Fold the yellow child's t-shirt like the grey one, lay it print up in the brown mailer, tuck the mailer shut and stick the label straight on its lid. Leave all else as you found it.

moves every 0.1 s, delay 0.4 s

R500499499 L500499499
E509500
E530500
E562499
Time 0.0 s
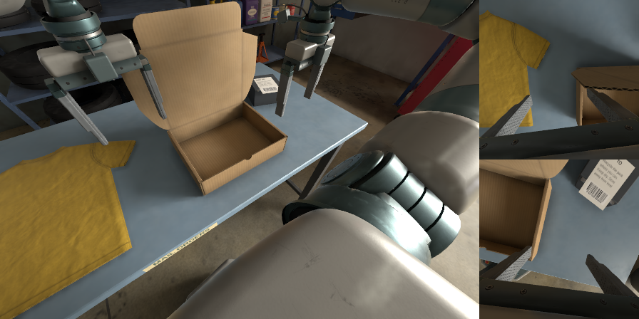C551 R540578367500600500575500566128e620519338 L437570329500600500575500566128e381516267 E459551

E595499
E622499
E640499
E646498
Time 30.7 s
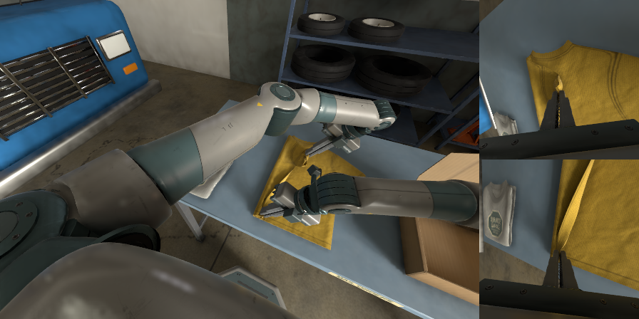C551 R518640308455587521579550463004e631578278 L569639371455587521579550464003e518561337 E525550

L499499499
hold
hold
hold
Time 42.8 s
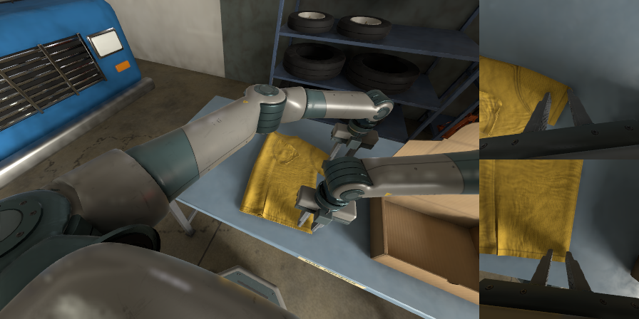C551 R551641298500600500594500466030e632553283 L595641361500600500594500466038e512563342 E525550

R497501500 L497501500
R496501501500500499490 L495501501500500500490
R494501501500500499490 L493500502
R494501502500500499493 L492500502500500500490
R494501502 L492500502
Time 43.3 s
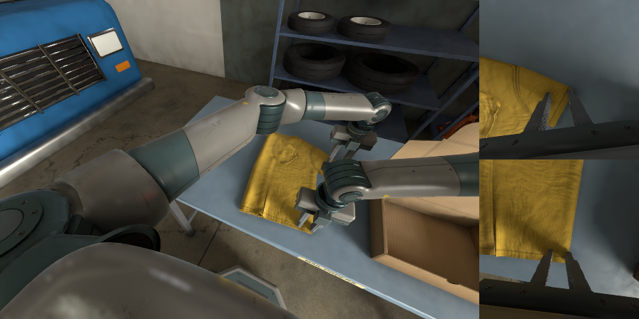C550 R551642298499600500594501466030e632555283 L595642361500600500594500466038e512564342 E525550

R495501501500500500495 L492500502500500500491
R495501501 L492500502e498499503
R495501501 L492501502e498498503
R495501501
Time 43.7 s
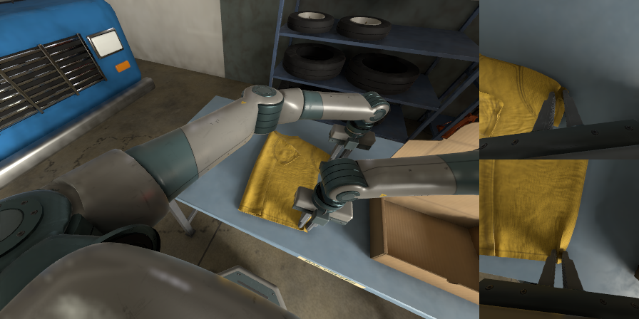C550 R550642298500600501594500466013e631555284 L594642361500600500594500466019e511564343 E525550

hold
hold
R498501500500500500495 L497500500500500501495
L497500500500500501495
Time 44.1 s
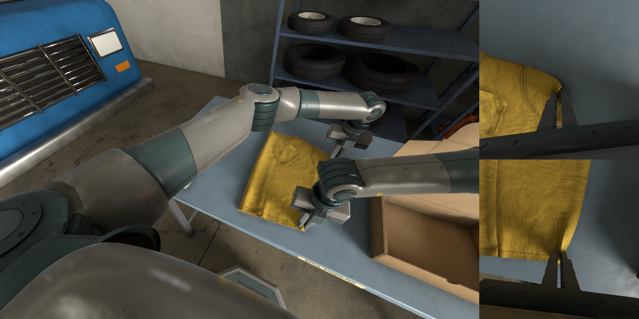C550 R549642299500600500594500466007e629555285 L592642362500600500594500466009e508564345 E525550

hold
hold
hold
L498501500500499500490
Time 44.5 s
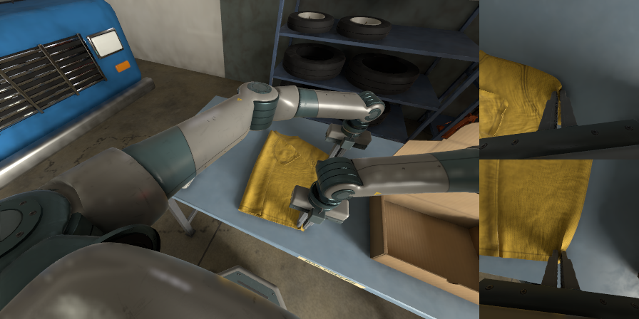C550 R548642299500600500594500466005e629555286 L591642362500600500594500466004e508563345 E525550

hold
hold
hold
hold
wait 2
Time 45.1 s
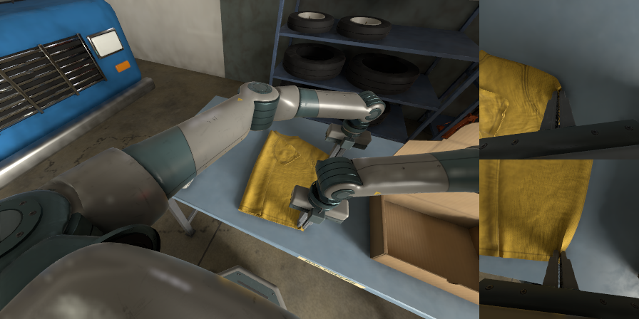C550 R548642299500600500594500466004e629555286 L591642362500600500594500466003e508563345 E525550

R499498499 L498492500
R499495499 L497484500500500499500
R498493500499500499500 L494477501
R497491500499500498500 L491473502499500498500
R495491500499500497500 L488472503499500498500
R495491501499500496500 L486472504498500497500
R495491501499500496500 L483473505498500496500
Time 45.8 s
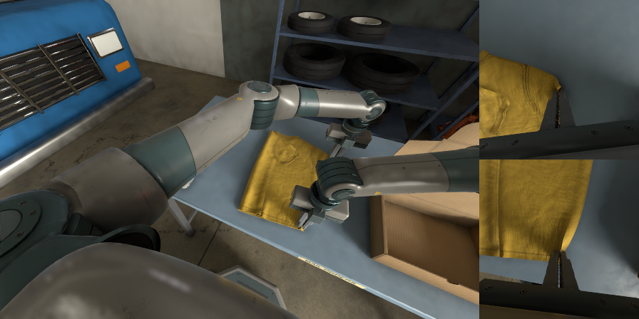C551 R548642299500600500594500466004e629555286 L591640362500600500594500466003e508562346 E525550

R494491501498500495500 L481474506498500495500
R494491502498500494500 L479475506498500494500
R493491502497500493500 L478474507497500493500e464490518
R493491502497500492500 L477474507497500492500
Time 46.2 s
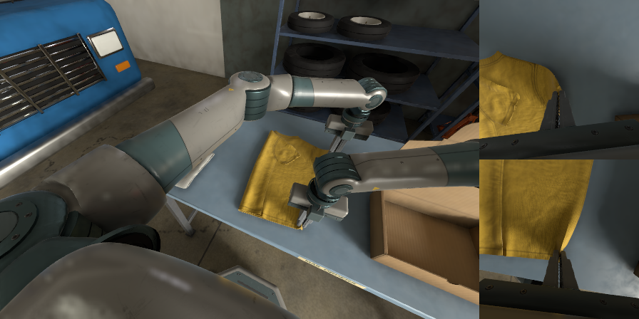C551 R547639299502600499594497466004e627552288 L588632363502600500594498466003e502558350 E525550

R492491501497500491500 L476474508496500491500
R492491502497500490500 L474476508496500491500
R492492502496500490500 L472477509496500490500
R492493502496500489500 L470481509496500490500
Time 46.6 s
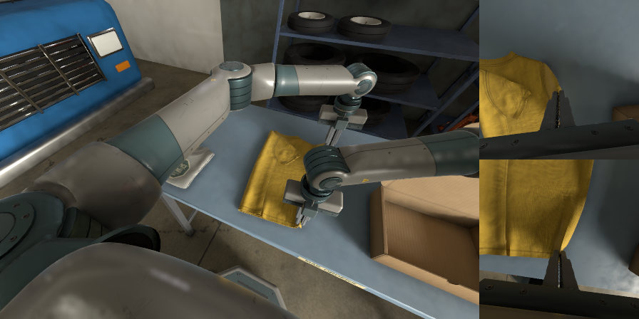C551 R545636300509600497594491466004e621549292 L582623365509600498594491466003e491554356 E525550

R491494502496500489500 L468486510496500489500
R491496502496500489500 L467493511496500489500
R490499503496499489500 L466500511496500489500
R491502502496500489500e465498516 L468507511496500489500
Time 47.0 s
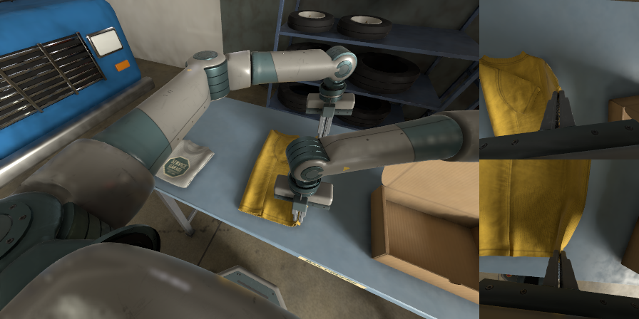C551 R543632301520598492592478466004e609544300 L572613369521598493592478467003e472552363 E525550

R492503502497500489500 L470513510496501490500
R493504502497500490500 L473517509496500490500
R493504501497500491500 L475519508496500491500e462522497
R493505501497500491500 L477519507496500491500
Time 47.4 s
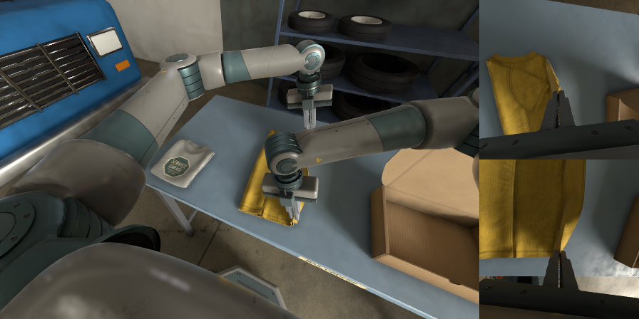C551 R540631302531594489589467468004e600543305 L563611372531594490589467468003e458555365 E525550

R494505501498500492500 L478520506497500492500
R494506501498500493500 L479521506497500493500
R496505501498500494500 L481520506498500494500
R496505500498499495500 L483520505498500495500
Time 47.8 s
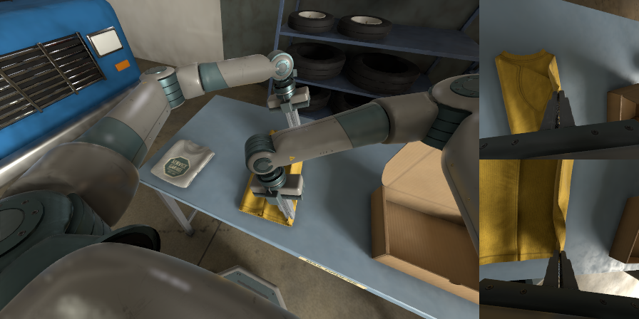C551 R538633303542589485584455469004e589543309 L553617375542589485584455470003e443563365 E525550

R496505500499499496500 L485521505499500496500
R497506500499500497500 L487522504499500497500
R498506500499500497500 L489522503499500497500
R499506500 L493522501
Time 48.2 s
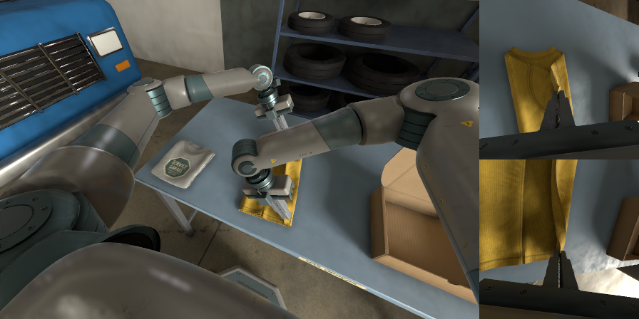C551 R536635303550585482580447471004e581546312 L546624378550585482580447471003e433571363 E525550

R499505499 L496520500
L498513500
R500501499 L499507499
hold
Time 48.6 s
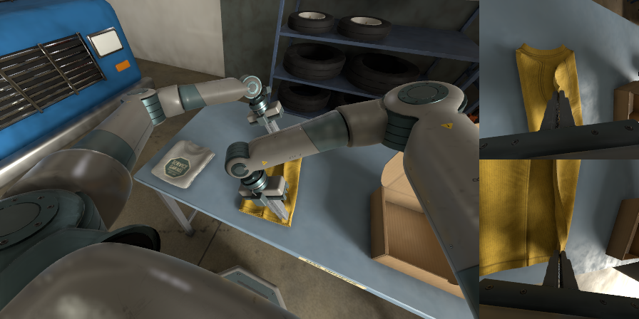C551 R535638304553582481578443472004e576548313 L542632380553582481578443472003e427576361 E525550

hold
hold
hold
hold
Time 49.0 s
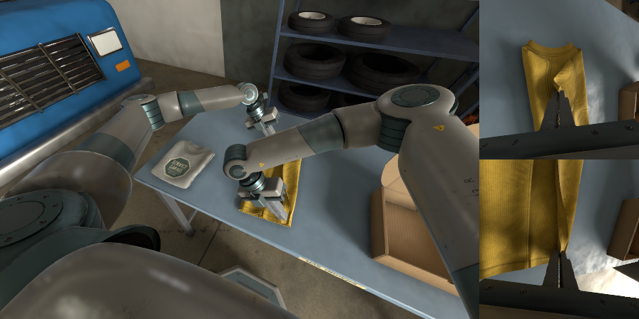C551 R534639304554582481577443472004e575549313 L540638380554582480577443472003e426580360 E525550

R501499498 L502498498
R502499498
hold
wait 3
R501499499501500502510 L500498499501500502511
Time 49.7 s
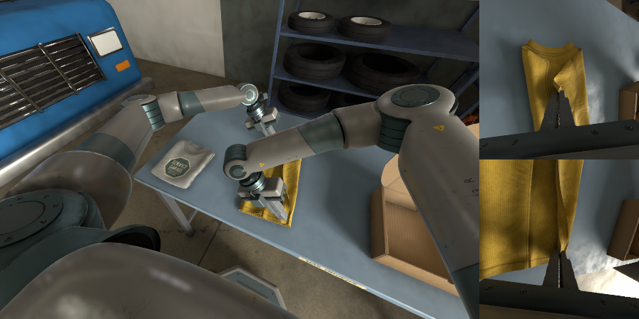C551 R534639304554582481577443472004e575549313 L541638380554582480577443472003e426580360 E525550

R500498499501500504500 L500497499502500503500
R500498499502500505500 L500496499502500505500
R499498499502500506500 L500497499502500506500
R499499499504500509500 L499498499503500510500
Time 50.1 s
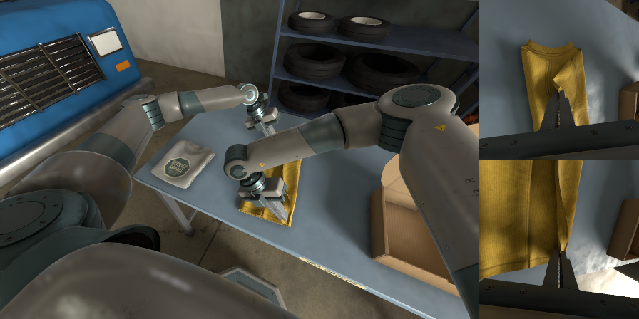C551 R535639304554582481577443472006e576549313 L541638380554582480577443472005e426580360 E525550

R499500499505500513500 L499500499505500514500e523481508
R500500499506500516500 L499500499507500517500
R500500499506501518500 L499500499507500518500
R499500499507501518500 L499499499507500518500
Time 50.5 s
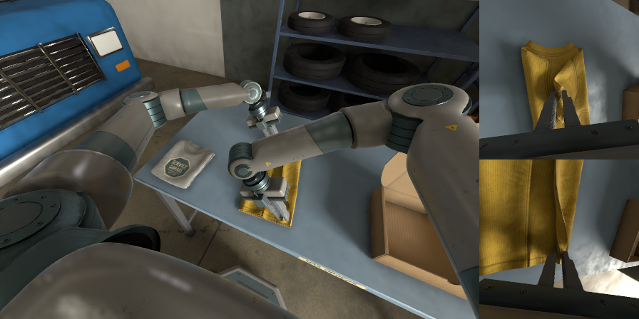C551 R534639304549585483581448471014e579549313 L540637380549585482580448471014e428578360 E525550

R498500500507500518500 L498500500507500517500
R496500500506500516500 L496499501506500516500
R494500501505500514500 L494499501505500514500
R492500502504500512500 L492498502505500513500
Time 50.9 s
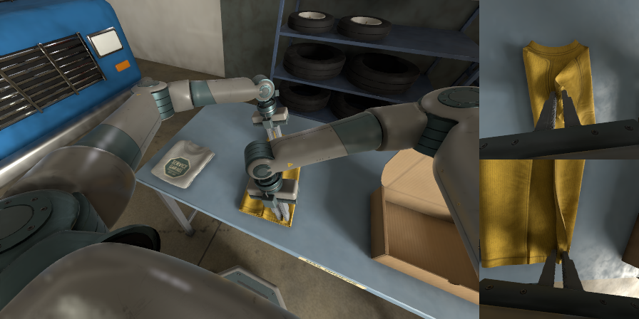C551 R534639304533594488588465468014e590548309 L540637380532594488588466468014e436571363 E525550

R491499502504500511500 L491498502504500512500
R491499502504500511500 L491498502504500511500
R491498502504500511500 L491498502504500511500
R491498502503500509500 L489498503504500509500
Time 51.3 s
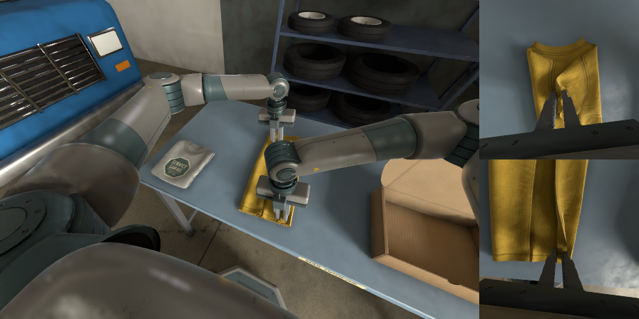C551 R532639304515599495593484466014e603550304 L538637381515599495593484466014e445566365 E525550

R491498502503500507500 L486498504503500507500
R490498503502500505500 L483497505502500505500
R489498503502500504500 L482497506501500504500
R489498503501500504500 L482497506501500504500
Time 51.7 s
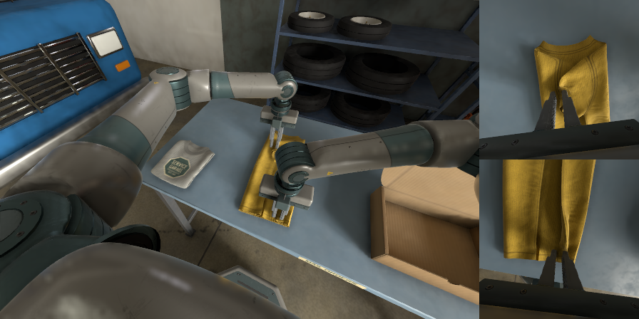C551 R529639306503600499594497466014e609552301 L535637382502600499594498466014e450563365 E525550

R489496503501500504504 L482496505501500503504e494493501
R489486503 L484486505501500502500
R489475503501501501503 L486475504501501501504
R493466504500507499500 L491466504500507500500
